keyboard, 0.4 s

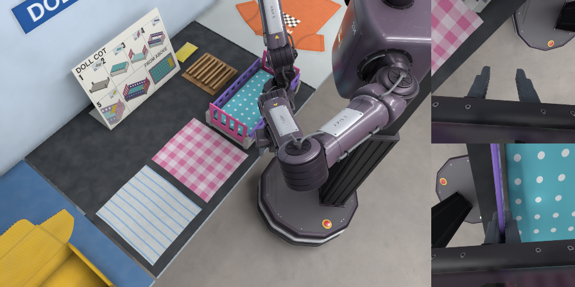R 233 1115 821, -1 100 -1, -78 0 63, 6. L 188 1066 597, 0 100 0, 100 0 7, 40. Base. Camera 1203, 0 86 51, 100 0 0

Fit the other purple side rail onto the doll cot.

R> a3 r15 s2 k1 j1 x6
